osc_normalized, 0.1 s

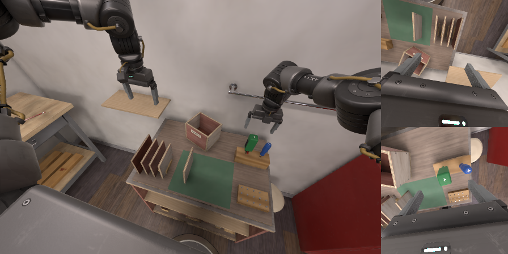R 673 -153 308, 1 0 -100, 1 -100 0, 110. L 517 350 478, 0 0 -100, 3 100 0, 107. Base. Camera 126 25 809, 66 21 -73, 30 -95 0

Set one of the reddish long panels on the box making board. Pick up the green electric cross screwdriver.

[0.000, -0.001, -0.077, 0.005, 0.005, 0.000, -0.27, -0.018, 0.005, -0.035, 0.000, 0.000, -0.101, -0.32, 0.000, 0.000, 0.000]
